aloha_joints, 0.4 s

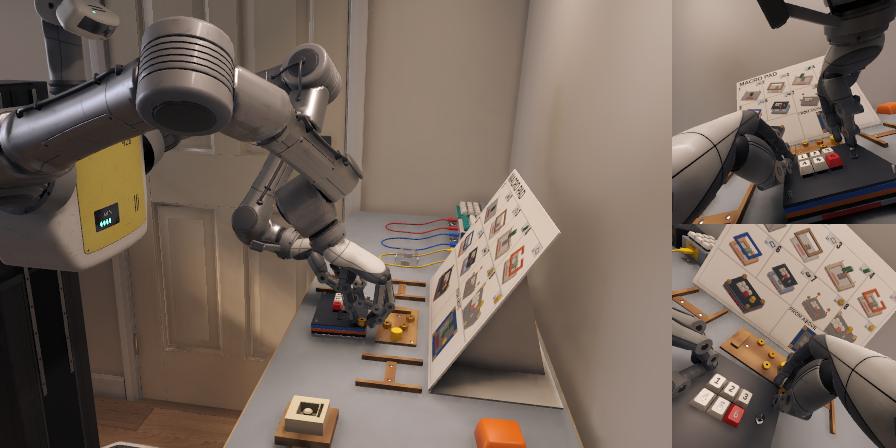R joints 108 43 -110 103 -114 54 -85, 615 -62 43, -1 -1 -100, 100 1 -1, 13, tips 16 36 135, 26 63 135, 7 66 135, -11 44 71. L joints 111 24 -126 128 -163 92 -9, 575 47 36, 57 -29 -77, -82 -21 -53, 0, tips 19 -52 130, 25 -62 135, 7 -64 135, -11 -45 64. Torso joints 648. Base. Camera 707 -917 481, -16 94 -30, 98 17 2
[1.935, 0.422, -2.203, 2.241, -2.846, 1.601, -0.163, 0.00, 0.019, -0.052, 0.130, 0.025, -0.062, 0.135, 0.007, -0.064, 0.135, -0.011, -0.045, 0.064, 1.883, 0.748, -1.915, 1.798, -1.995, 0.947, -1.485, 0.13, 0.016, 0.036, 0.135, 0.026, 0.063, 0.135, 0.007, 0.066, 0.135, -0.011, 0.044, 0.071, 0.648, 0.000, 0.000, 0.000]

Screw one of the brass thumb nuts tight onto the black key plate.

[1.925, 0.420, -2.207, 2.230, -2.847, 1.584, -0.164, 0.00, 0.017, -0.044, 0.133, 0.025, -0.059, 0.134, 0.007, -0.060, 0.134, -0.011, -0.045, 0.064, 1.868, 0.775, -1.910, 1.804, -2.015, 0.898, -1.541, 0.09, 0.016, 0.036, 0.135, 0.026, 0.056, 0.135, 0.007, 0.067, 0.135, -0.011, 0.044, 0.071, 0.647, 0.000, 0.000, 0.000]
